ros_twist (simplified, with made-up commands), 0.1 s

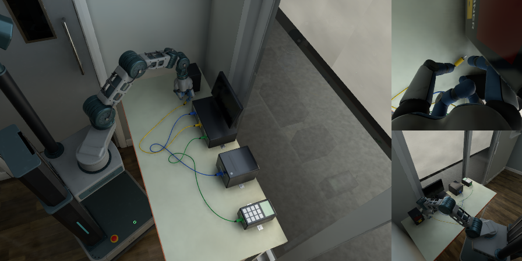R 659 36 854, -2 -15 -99, 32 -94 14, 23, tips 0 -21 158, 46 0 157, 0 21 155, 24 0 98. Base. Camera -66 -757 2124, 41 38 -83, 74 -67 5

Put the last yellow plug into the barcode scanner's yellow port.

twist: {linear: {x: 0.000, y: 0.000, z: 0.000}, angular: {x: 0.00, y: 0.00, z: 0.00}}
gripper: {position: 0.022}
thumb: {thumb_x: 0.000, thumb_y: 0.000, thumb_z: 0.000}
index: {index_x: 0.000, index_y: 0.000, index_z: 0.000}
middle: {middle_x: 0.000, middle_y: -0.008, middle_z: 0.010}
ring: {ring_x: 0.000, ring_y: 0.000, ring_z: 0.000}
cmd_vel: {linear: {x: 0.000, y: 0.000}, angular: {z: 0.00}}
